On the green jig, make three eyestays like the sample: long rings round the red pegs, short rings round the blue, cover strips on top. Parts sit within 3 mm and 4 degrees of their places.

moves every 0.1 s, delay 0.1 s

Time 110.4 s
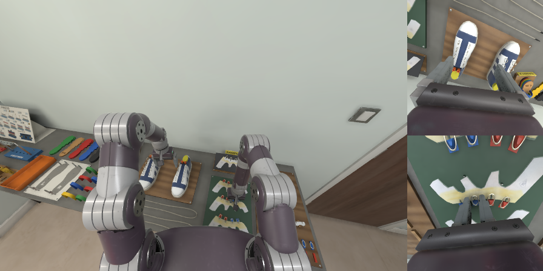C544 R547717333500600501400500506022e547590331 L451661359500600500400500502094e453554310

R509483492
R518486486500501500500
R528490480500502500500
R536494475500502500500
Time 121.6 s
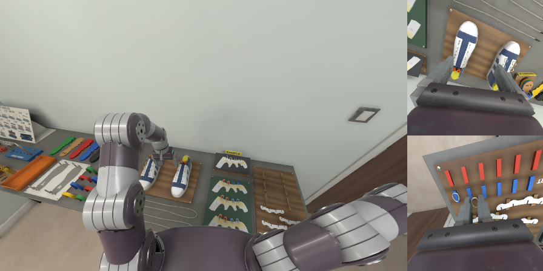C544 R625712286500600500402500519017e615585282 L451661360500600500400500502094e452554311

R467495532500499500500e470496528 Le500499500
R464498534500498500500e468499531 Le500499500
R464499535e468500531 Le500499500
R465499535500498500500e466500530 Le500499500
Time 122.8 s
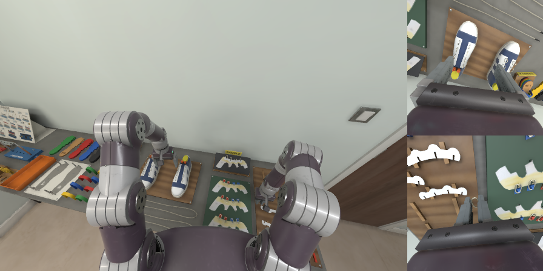C544 R580710332501600499401501512017e573585317 L451661359500600500400500502094e453553311

R464500537501499501500
R464501537501498501500
R464503537
R466506535501499501500
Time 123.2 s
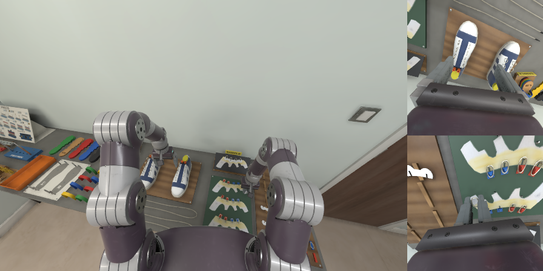C544 R564711348501600499401501510017e560588323 L451661359500600500400500502094e453553311

R470508531501499501500
R476508524
R484508516501499500500
R492509508
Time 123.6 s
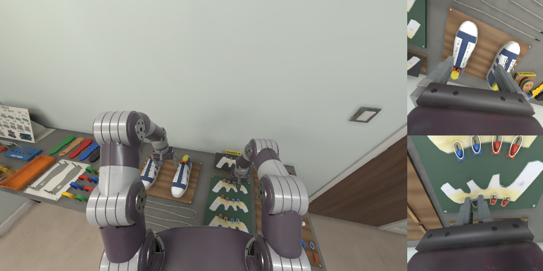C544 R554714358501600499400501509017e552594328 L451661359500600500400500502094e453553311

R497508503
R499507501500500501500
R500506499
R500505499
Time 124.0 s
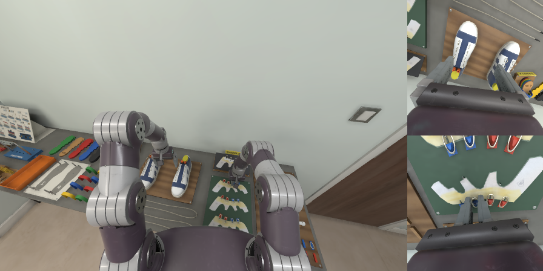C544 R553718360500600499400500509017e552598329 L451661359500600500400500502094e453553311

R500504499
hold
R500500499
R500500499
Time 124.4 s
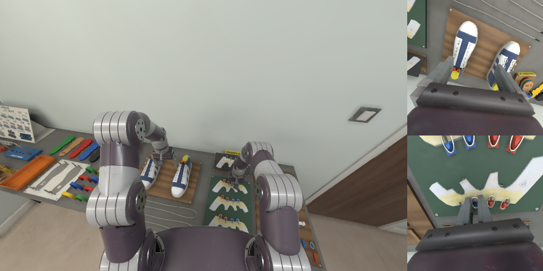C544 R553719360500600499400500509017e552599329 L451661359500600500400500502094e453553311

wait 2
R500496499
R500491499
R500490500
R500493499
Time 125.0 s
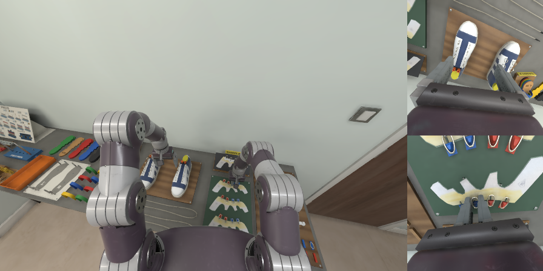C544 R553717360500600500400500509017e552596328 L451661359500600500400500502094e453553311

hold
hold
R500499499
hold
hold
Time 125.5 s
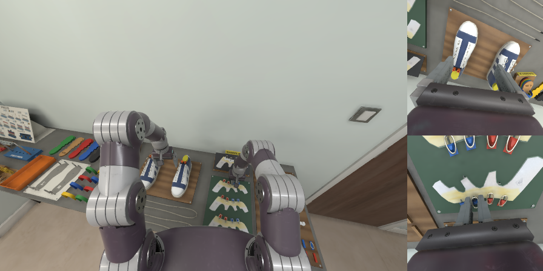C544 R553716360500600499400500509017e552596328 L451661359500600500400500502094e453553311

hold
hold
R501500499
hold
R501499499
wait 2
R500499499496499500500
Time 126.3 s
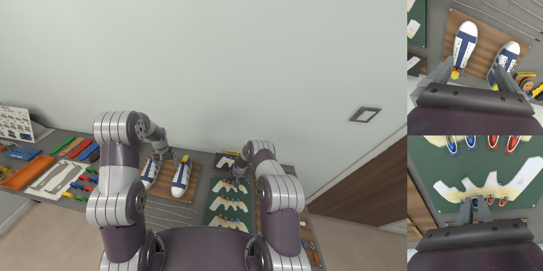C544 R553716360500600499400500509017e552596328 L451661359500600500400500502094e453553311

R500499499492498501500
R500499500490497501500
R500500499489497501500
R500499499490497501500
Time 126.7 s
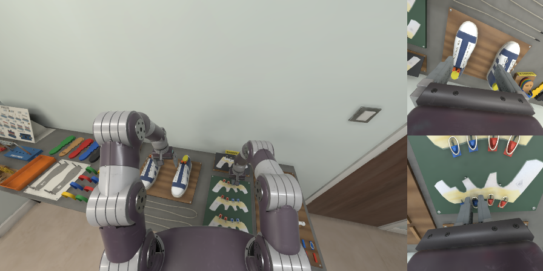C544 R553716360499599487400500505017e552600331 L451661359500600500400500502094e453553311

R500499499491498501500
R500499499492498500500
R500500499493498500500
R500502499
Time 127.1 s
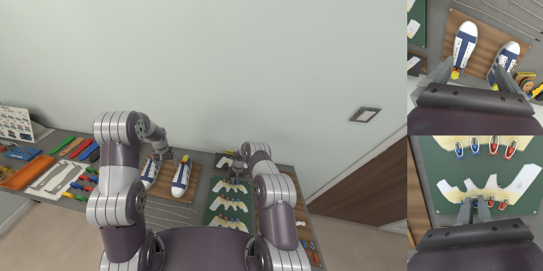C544 R553716359499597474400500502017e552605333 L451661359500600500400500502094e453553311

R500503499499500500500
R500503500
R500503500
R500502499
